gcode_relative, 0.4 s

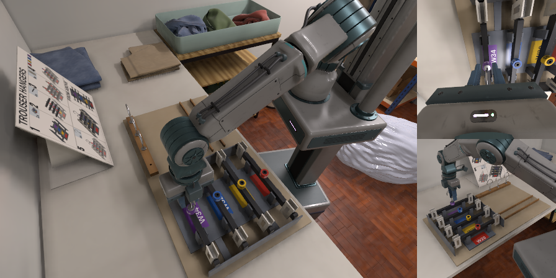R 580 368 121, -1 0 -100, -96 -29 1, 26. Base. Camera 602 630 647, -16 -64 -75, -98 20 4

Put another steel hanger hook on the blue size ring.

G91 G1 X24.1 Y-63.6 Z14.3 A0.0 B-0.1 C24.1 S25.7
